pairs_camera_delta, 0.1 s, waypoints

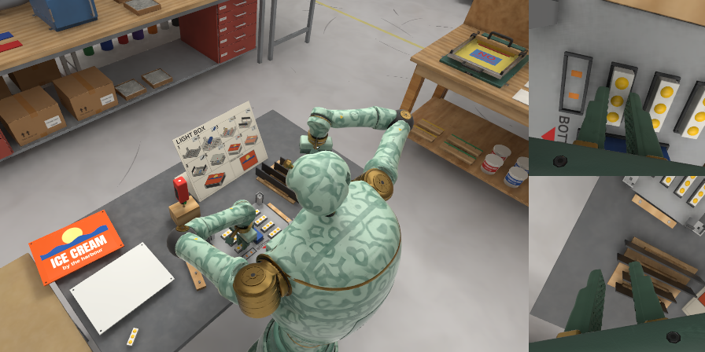R 178 -45 1410, -5 68 73, -100 -4 -3, 25. L -88 271 1491, -6 68 73, -70 -55 45, 17. Base. Camera 1305, 5 -68 -73

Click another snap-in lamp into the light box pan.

R: position x=+0 y=+0 z=+0 rotation rx=-0.5 ry=+0.1 rz=+0.2 | L: position x=+0 y=+3 z=+3 rotation rx=+0.0 ry=+0.2 rz=-0.4 grip=-17 | base forward=+0 left=+0 turn_left=+0.0
